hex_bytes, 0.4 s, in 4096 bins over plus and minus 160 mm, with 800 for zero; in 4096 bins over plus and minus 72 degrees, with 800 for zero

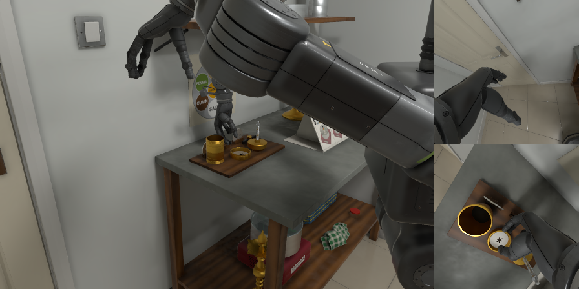R 55 449 1148, 50 70 -51, -48 71 51, 38, tips 15 23 124, 24 72 126, 7 79 126, -10 40 66, -22 39 59. L -114 122 693, 0 100 0, 97 0 -25, 96, tips 15 12 123, 21 -106 124, 4 -106 125, -13 -107 122, -28 -104 102. Base. Camera 530, 0 38 92, 100 0 0

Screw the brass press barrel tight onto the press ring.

9ED6F46EA5AC8E996522D7FF7168028008E58027FF8BE8028008008008008008007F88197F5800800800000800800800800800800800800800800800800800800800800800800
